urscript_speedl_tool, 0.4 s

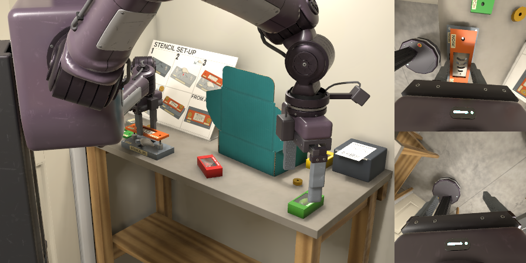R 173 431 842, 0 100 0, 19 0 -98, 110. L -171 678 1682, 0 100 0, 67 0 75, 49. Base. Camera 753, 0 38 93, 100 1 0

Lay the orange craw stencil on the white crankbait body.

speedl(in_tool([0.000, 0.000, 0.000, 0.00, 0.00, 0.00]), a=5) # right
rq_move(0) # right
speedl(in_tool([0.002, 0.000, 0.024, 0.00, 0.00, 0.00]), a=5) # left
rq_move(162) # left
set_base([0.000, 0.000, 0.000])
